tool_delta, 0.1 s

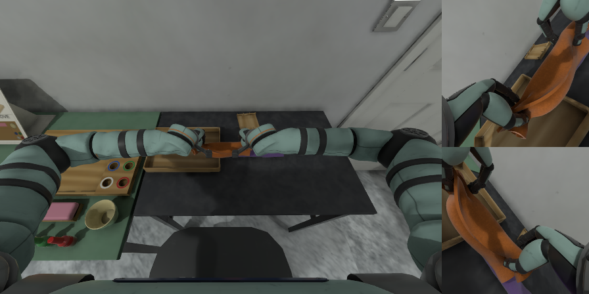R 85 511 355, -1 100 5, -18 -5 98, 11, tips 13 26 105, 17 50 106, 4 49 105. L -78 510 354, 1 100 5, -17 5 -98, 17, tips 13 -21 105, 18 -51 106, 3 -51 106. Base. Head 0 50. Camera 1385, 0 83 56, 100 0 0

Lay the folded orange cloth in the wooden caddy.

R500500500500500500497t499502499i500499500m500499500 L500500500500500500485t499495499i500503499m500502499 B501505500
